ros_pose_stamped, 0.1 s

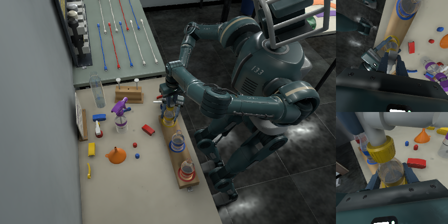R 406 -86 76, 47 79 -38, 86 -51 1, 56. L 397 -88 186, 1 1 -100, 99 15 1, 20. Base. Camera 660 657 1087, -20 -60 -78, -96 27 4
right_pose: {position: {x: 0.4060, y: -0.0863, z: 0.0757}, orientation: {x: -0.722, y: -0.415, z: -0.483, w: 0.273}}
right_gripper: {position: 0.0558}
left_pose: {position: {x: 0.3975, y: -0.0884, z: 0.1862}, orientation: {x: 0.651, y: 0.759, z: 0.006, w: 0.002}}
left_gripper: {position: 0.0199}
base: {forward: 0.0000, left: 0.0000, turn_left: 0.000}

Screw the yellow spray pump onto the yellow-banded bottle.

right_pose: {position: {x: 0.4062, y: -0.0860, z: 0.0756}, orientation: {x: -0.722, y: -0.415, z: -0.482, w: 0.272}}
right_gripper: {position: 0.0502}
left_pose: {position: {x: 0.4002, y: -0.0901, z: 0.1862}, orientation: {x: 0.815, y: 0.579, z: 0.006, w: 0.000}}
left_gripper: {position: 0.0001}
base: {forward: 0.0002, left: -0.0002, turn_left: 0.000}
